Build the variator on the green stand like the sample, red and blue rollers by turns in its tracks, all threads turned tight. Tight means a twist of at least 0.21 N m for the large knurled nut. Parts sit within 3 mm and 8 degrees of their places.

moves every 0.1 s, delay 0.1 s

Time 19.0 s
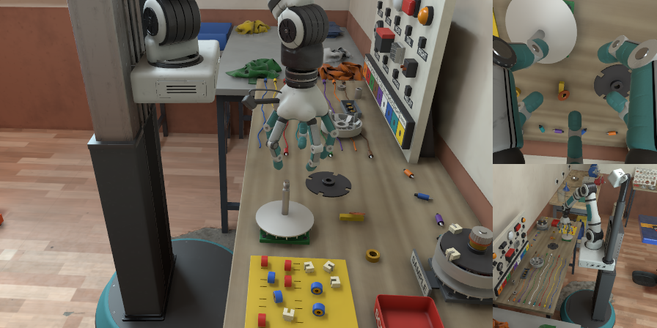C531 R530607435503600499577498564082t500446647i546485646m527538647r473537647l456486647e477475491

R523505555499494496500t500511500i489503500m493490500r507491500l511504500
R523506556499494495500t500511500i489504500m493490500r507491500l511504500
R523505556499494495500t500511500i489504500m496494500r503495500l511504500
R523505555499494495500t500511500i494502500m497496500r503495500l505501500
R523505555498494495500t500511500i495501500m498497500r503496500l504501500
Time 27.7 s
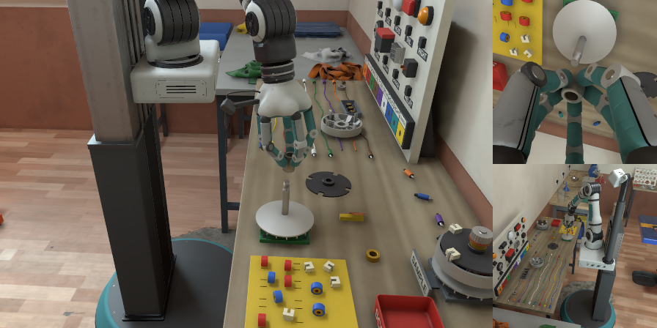C531 R521602418515598484572500569019t500483646i516495646m510514647r489514646l482494647e471473492

hold
R500499501
hold
hold
hold
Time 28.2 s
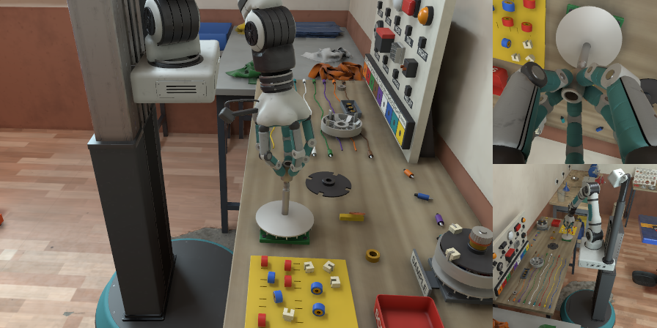C531 R521605417515597483573501569019t500483646i516495646m510514647r489514646l482494647e472474490

R500500502
hold
hold
hold
R499505501498500499500
R499511501495500498500
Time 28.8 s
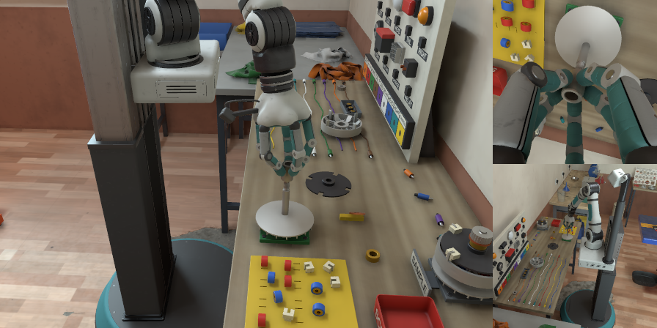C531 R521606417515597483573501569019t500483646i516495646m510514647r489514646l482494647e472474490

R499517501496500498500
R499523501
R500529500
R500531500i484505490m492487491
R500527501
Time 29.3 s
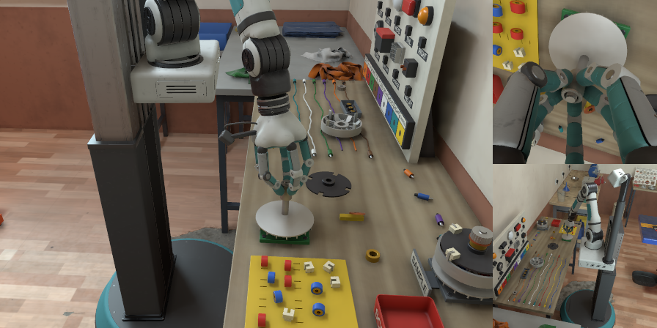C531 R521619417517596479573502569019t500483646i516495646m510514647r489514646l482494647e476477484

R500521501t500508496i487503493m494490494r505492495l511504495
R499512501t500503499i496501498m498497499r502497499l504501499
Rt500499500i501500500m500501500r500501500l499500500
R500500500
Rt500499499m500501499r499501499
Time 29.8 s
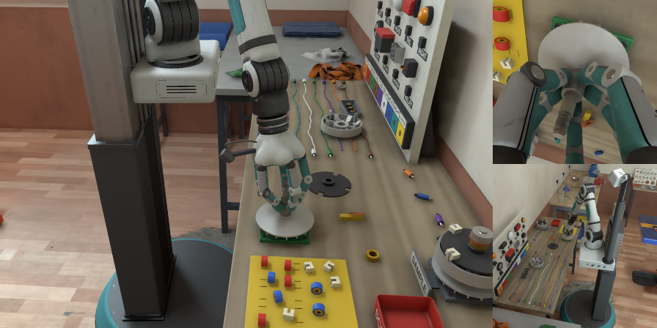C531 R521626417517596479573502569022t500481647i518494646m510515647r488515646l481494648e480481478

Ri501500500m501501500r499501500l499500500
Rt500497500i503499500m502502500r498502500l497499500
Rt500496500i505498499m503503500r497503500l496499499
R499499501m502503500r498502500
R499497501t500499500i502499500r500501500l499500499
R499487501t500497500i504499501m503504500r498503501l497499500
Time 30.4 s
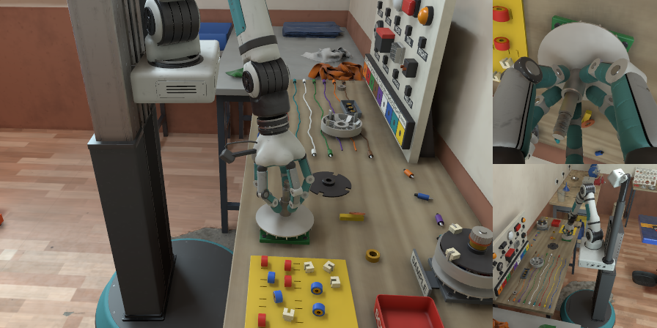C531 R521627417517596479573502569029t500477646i522493645m513518647r486518646l477493647e480481478

R500476501t500493500i506498501m505506500r496506501l494498500
R500463501t500490500i509497501m506508500r494509501l491497500
R500456503t500489500i511497500m507509500r493510500l489496500
R504463512501501500500t500489500i512496500m507510500r493510500l489496500
R509477522501502500500t500489500i512496500m507510500r493510500l489496500
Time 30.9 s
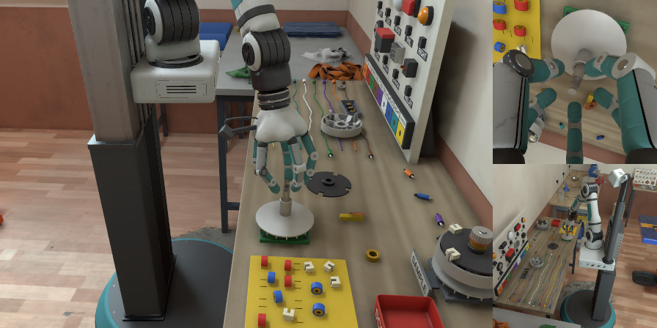C531 R521612418517596479573502569049t500467646i531490646m519526647r481526646l469490646e473475488

R515492533502503500500t500489500i512496500m507510500r493510500l489496500
R520502542503504501500t500489500i511496500m507510500r493510500l488496500
R521507546503506501500t500489500i511497500m507510500r493510500l488496500
R522508547504508500500t500489500i511497500m507510500r493510500l489497500
R521508548505509500500t500489500i511497500m507509500r493510500l489497500
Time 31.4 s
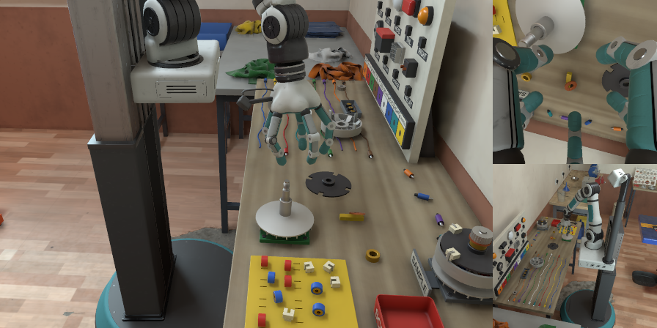C531 R530607437514597481577501563085t500449646i548484646m529541647r470541647l452484646e472472498

R521508548505509501500t500489500i511496500m507509500r493510500l489497500
R521509547505509501500t500489500i511496500m507509500r493509500l489496500
R521509547505509501500t500489500i511496500m507510500r493509500l489496500
R522508547505509501500t500489500i511496500m507510500r493509500l489496500
R522508547505509500500t500492500r496506500
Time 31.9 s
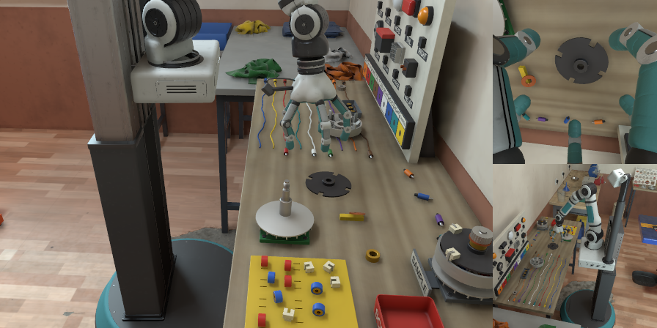C531 R542612464510599487587498549120t500432646i564479647m540555647r460555647l436479647e478472503

R521508547505509501500
R521508547505509501500
R522508547504509501500i501500500l499500500
R522508547504509501500
R522508547505508501500
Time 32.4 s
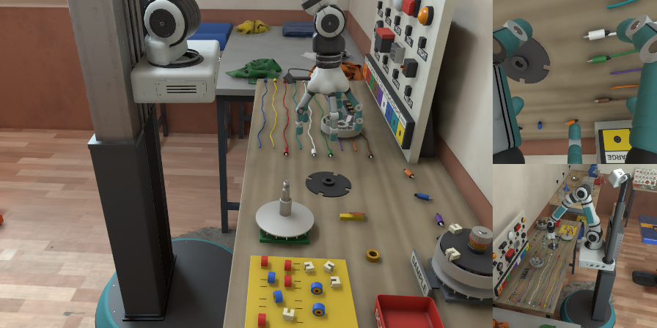C531 R554617490505600492594498533135t500424647i572476647m545561647r456561647l428477647e488475509

R521508547505508502500
R521508546504509502500
R521508546504508501500
R521508545503506501500
R519507543502504501500
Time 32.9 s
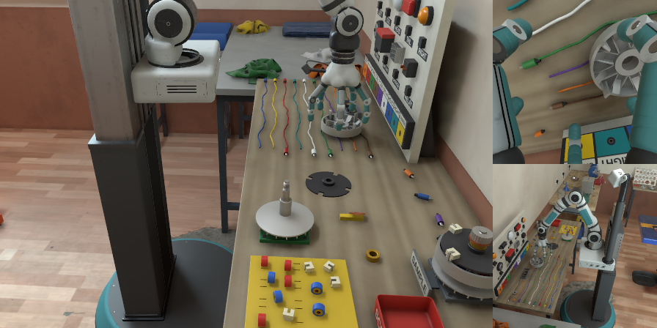C531 R566622516501600498598499517135t500424646i572477647m545561647r456561647l428477647e500481517

R515505534
R510503522
R504501510
hold
R500499499501500499500
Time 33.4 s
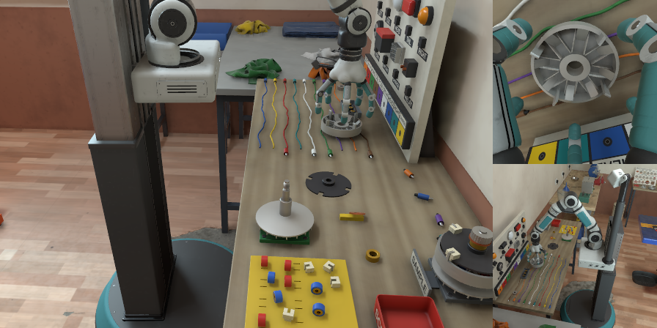C531 R573625533500600499599500514135t500424646i572477647m545561647r456561647l428477647e506485523

hold
hold
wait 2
R498499498
hold
hold
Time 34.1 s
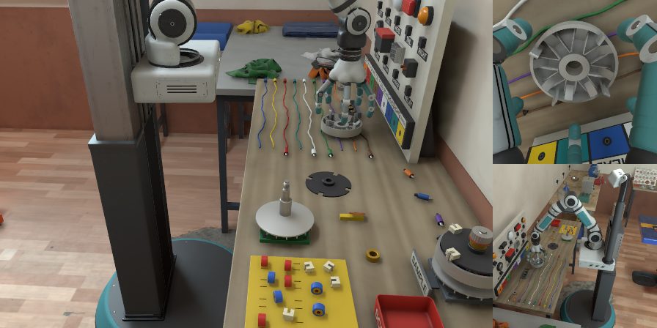C531 R573625532500600500599500514135t500424646i572477647m545561647r456561647l428477647e506485523

hold
R499511499t500503500i497501500m499498500r502498500l503501500
R499523498
R499525499t500508501i491503501m494492501r506492501l509503501
R499520499t500501500i499500500m499499500r500499500l501500500
R498511499t500502500i496501500m498497500r502497500l504501500
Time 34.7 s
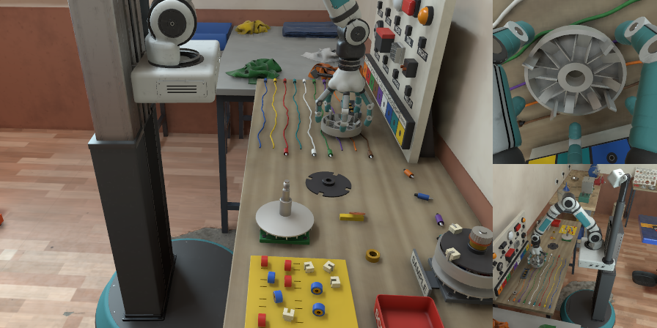C531 R573633532500600500599500514128t500428647i568478647m543559647r458558647l432478647e511489524

R499503499500500500500t500498499i503499499m501502499r498503499l497499499
Rt500499500
hold
Rt500502500i498501500m499499500r501499500l502501500
Rt500506500i495502500m497496500r503496500l505502500
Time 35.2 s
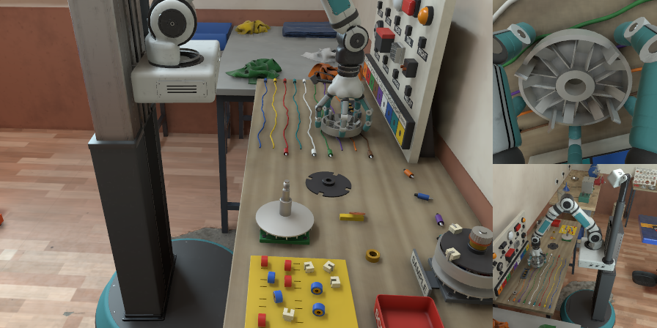C531 R573636532500600500599500514128t500428647i569478646m542558647r458558647l431478646e513491524

Ri495502500l505502500
Ri495502500m497496500r503496500l505502500
Ri495502500m497496500r503496500l505502500
Rt500497500i499500500m500499500r503496500l505502500
Rt500500501i496501500m498497500l504501500
Rt500506500i488504500m493490500r507490500l512504500
Rt500513500i480507499m488484499r511484499l519506499
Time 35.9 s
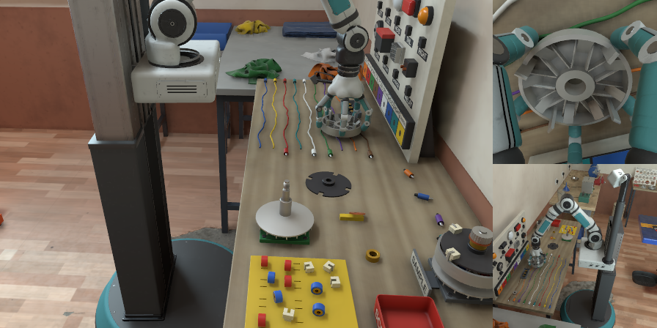C531 R573636532500600500599500514117t500432647i564479646m539554646r462553646l438480646e513491524

Rt500513500i478507499m487482499r513482499l521507499
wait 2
R497491494r512484499
R493483487
R488481472
R481482459500501500500
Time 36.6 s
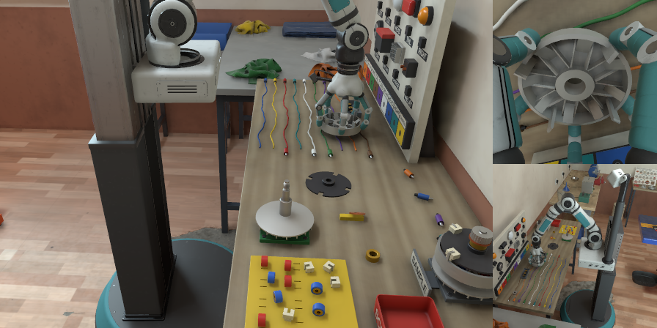C531 R572633530500600500599500514114t500434647i563479646m538552647r462551647l439480647e511488523

R478483451500502500500
R477483448500502500500
R476484447500503500500
R476484447500503500500
R476484447499503500500
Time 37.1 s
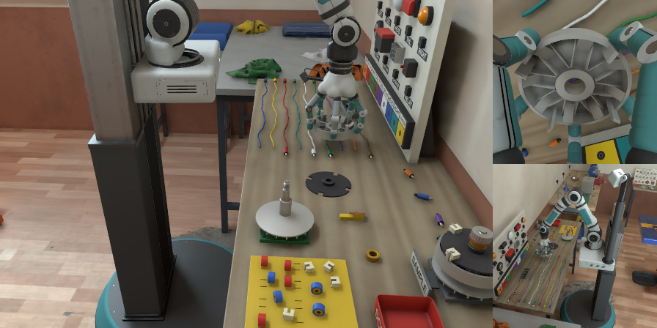C531 R560624504500600500599500510114t500434647i563479646m538552647r462551647l439480647e499480511

R476483447499503501500
R476483447499503501500
R477484447499503500500
R476484448
R476484448500502501500
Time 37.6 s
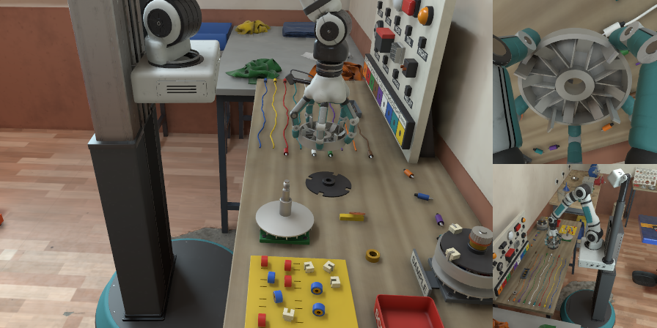C531 R547616475501600500600499505114t500434647i563479646m538552647r462551647l439480647e487476502

R476484447499503501500
R477483446499503500500
R477483447499503500500
R476483447499503500500
R476484448499503501500
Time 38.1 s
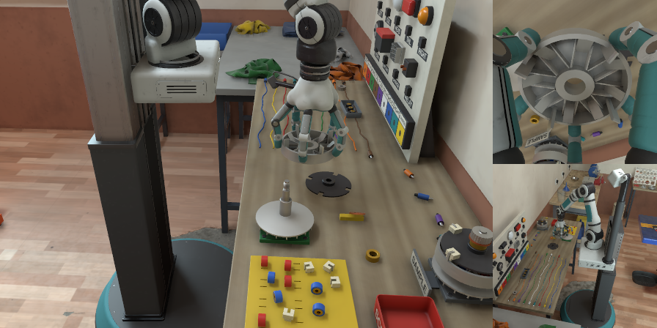C531 R535608446501600500600499500114t500434647i563479646m538552647r462551647l439480647e479475494

R477484449
R479486453499501500500
R482490460499501500500
R488501474
R494510488
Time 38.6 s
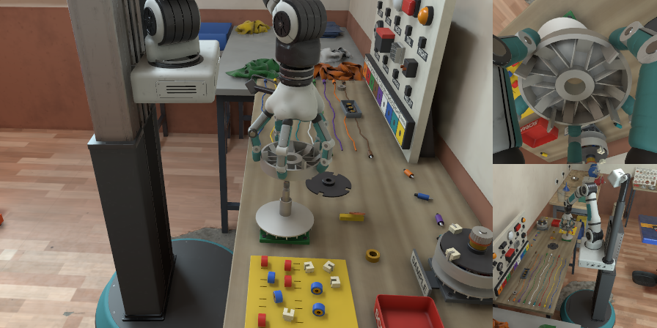C531 R523602420500600500600500497114t500434647i563479646m538552647r462551647l439480647e476477486

R498508497m487484499r513485499
hold
hold
hold
hold
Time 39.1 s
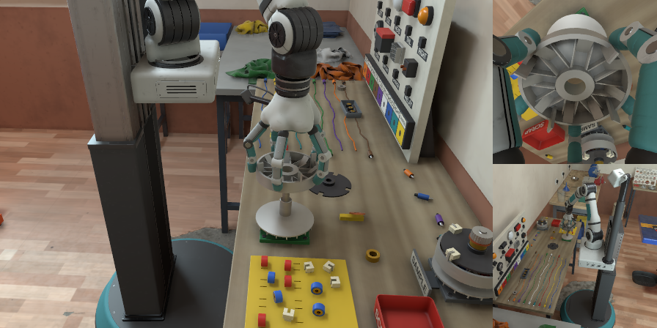C531 R521605416500600499600500497114t500434647i563479646m538552647r462552647l439480647e477478483

R500499502
hold
R499498502
hold
hold
hold
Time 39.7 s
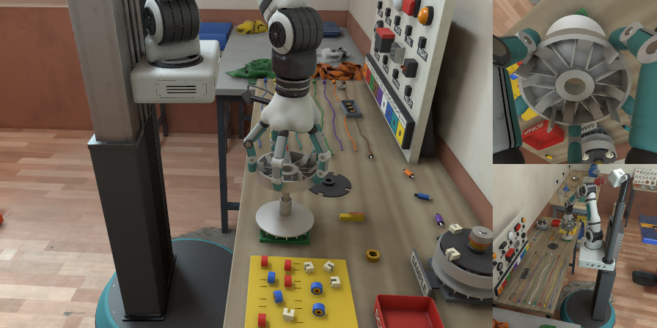C531 R521605417500600499600500497114t500434647i563479646m538552647r462552647l439480647e477478483

R500503501
R500509501500501500500
R499516501
R499520500
R499520501
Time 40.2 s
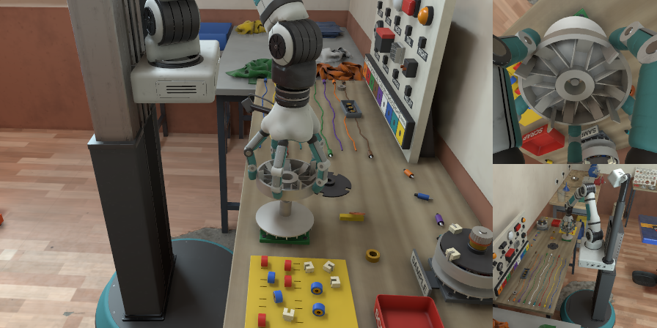C531 R521611417500600500600500496114t500434647i563479646m538552647r462552647l439480647e479480480

R500517501
R499517501l520508498
R499518501
R499517500
R499514500
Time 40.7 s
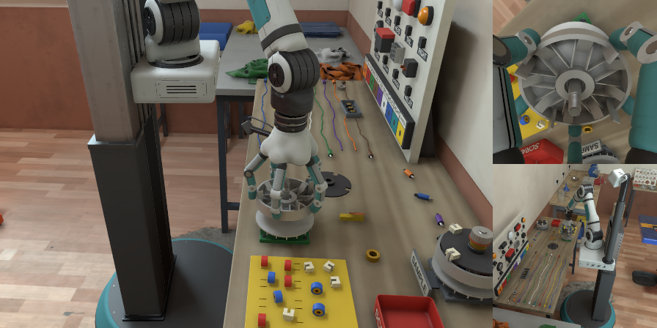C531 R521623417500600500600500496114t500434647i563479646m538552647r462552647l439480647e483484475

R499507501
hold
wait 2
R500499500t500511500i486505500m489487499r511487499l515506499
Rt500506501i491504501m491490501r509490501l508504501
Rt500498502i513496502m500501503r500501503l485496501
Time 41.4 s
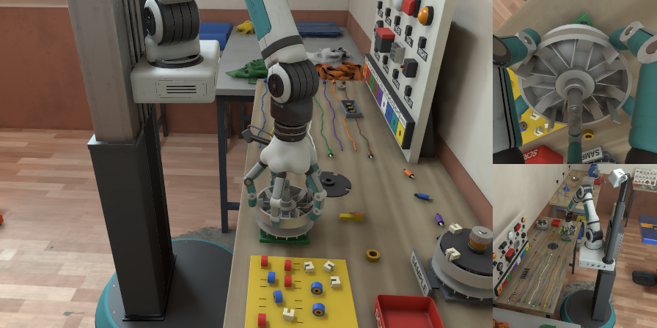C531 R521626417500600499600500496114t500434647i563479646m538552647r462552647l439480647e484486472

Rt500483501i532490496m506510502r493510502l464489494
Rt500479499i544486485m514519499r485520499l456486486
Rt500482498i536489482m513517498l471490488
R499499501i519494487l485495491
Rt500498500i509497492m503504499l490496492
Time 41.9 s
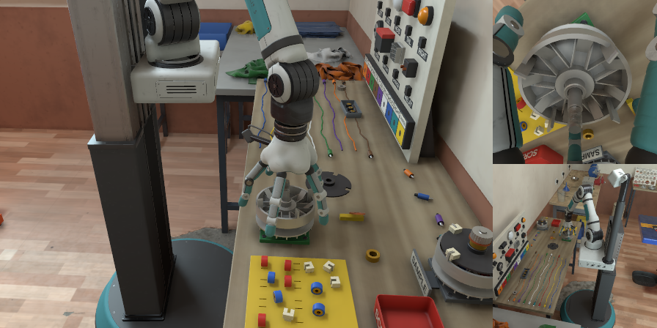C531 R522626417500600499600500496158t500412647i607465634m551570648r449570648l396467637e484486472

Rt500499499r499502499l492497493
Rt500504500m499499500r501500500
R499497501t500507500m497496500r503496500
R499495501t500510500m495493500r505493500
R499493501t500510499m494492499r506492499
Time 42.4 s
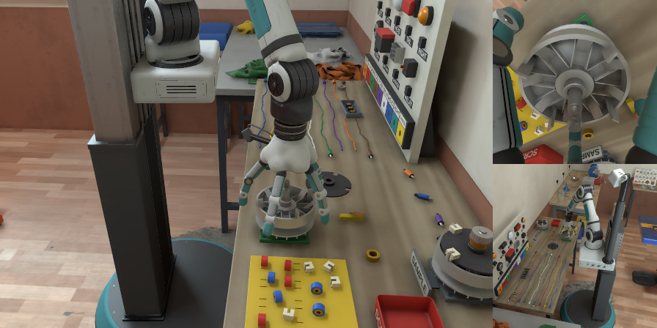C531 R521625417500600499600500496154t500416647i613463629m551569647r450570647l387463629e484486472

R500492500t500508499m494492499r506492499
R499491500t500506500m494492500r506492500
R499490500t500505500m494492500r506492500
R499489499t500505500m493491500r506491500
R498488497t500506500m493491500r506491500
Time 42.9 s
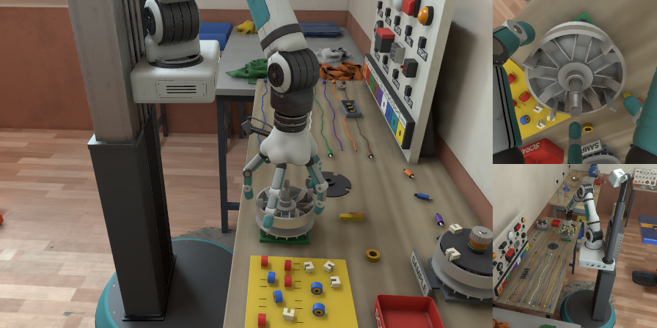C531 R521621417500600499600500496125t500428647i613463629m541557647r459557647l387463629e483484475

R497488496t500507500m493491500r507491500
R497488495t500508500m493491500r507491500
R497490495t500508500m493491500r507490500
R497492494501499500500t500508500m493490500r507490500
R496494492t500508500m493490500r507490500
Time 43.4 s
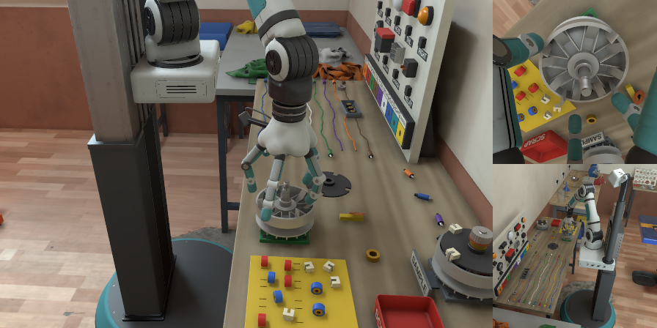C531 R520615414500600500600500496095t500439647i613463629m531543647r469543647l387463629e481482476

R495495490t500508500m493490500r507490500
R495496489t500509500m493490500r507490500
R495498488t500510500m493491500r507491500
R494500487t500511500m493491500r507491500
R494501487t500511500m493490500r507491500
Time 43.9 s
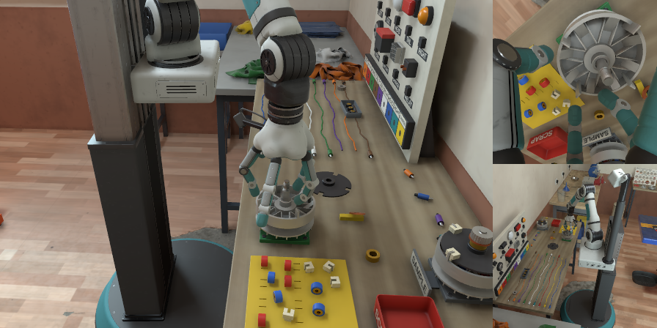C531 R518613407500600500600500497062t500453647i613463629m521529647r479529647l387463629e480483474

R494501487t500511500m493490500r507490500
R494502487t500511500m493490500r507490500
R494502487499499500500t500511500m497495500r503495500
R494503487t500511500m497496499r503496499
R494503487t500511500
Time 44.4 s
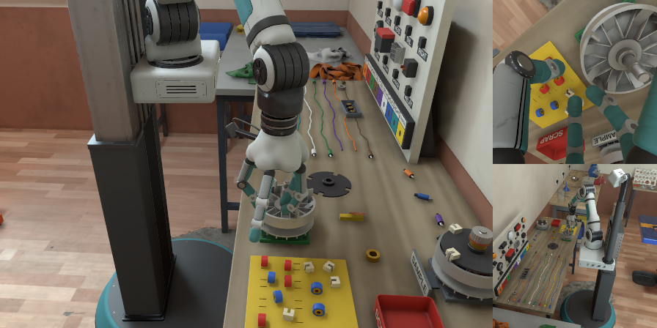C531 R515615400500600500600500497031t500471647i613463629m512517647r488517647l387463629e479486469

R494503488500500500500t500503498i500500501m497496498r503496498l501500501
R495504489t500510495i497501503m493491495r507490495l504501504
R495506490t500503500i499500501m500500501r500500501l500501500
R495507491t500503499m499499499r501499499l501500500
R496508492t500508496i499500500m496495496r504495496l502501502
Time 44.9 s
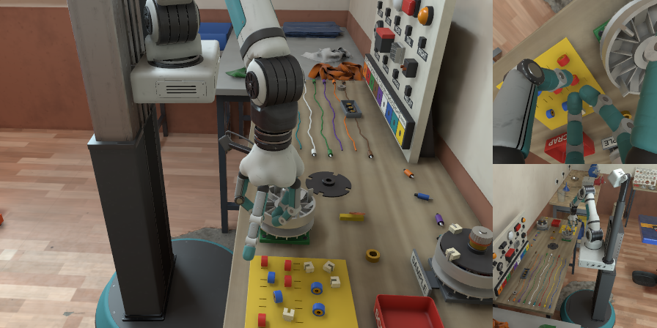C531 R512618393500600500600500498015t500482645i610464632m508512645r492512645l389464631e479489464

R497509493t500499501i503499497m502503501r498503501l497499497
R497510495500499500500t500500501i502499498m501501501r500501501l496499497
R498510497t500503499i501500499m498498499r502498499l500500499
R498510498t500498502i504499496m502503502r498503502l497499497
R499508499r497504502
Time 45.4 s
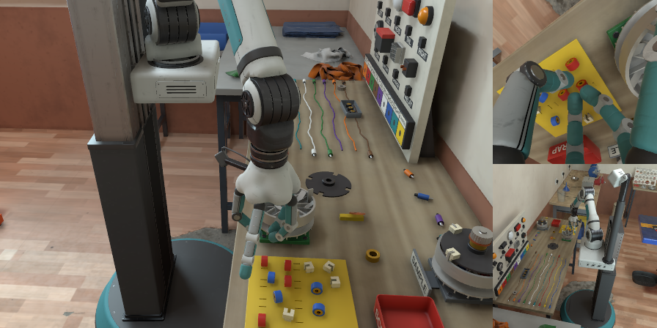C531 R510624389500600501600500499010t500486643i608465633m508510644r493510644l391465632e480494460

R499507500i504499496
R499506500
R499505500i504499496
R500504501i504499496
R500503501
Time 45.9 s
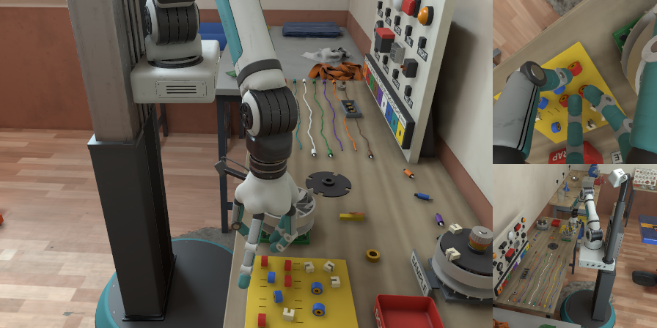C531 R510628389500600500600500498020t500482646i608465633m511515647r489515647l387463629e480496457

hold
hold
hold
R499508501
R500516501500501500500
R500518501
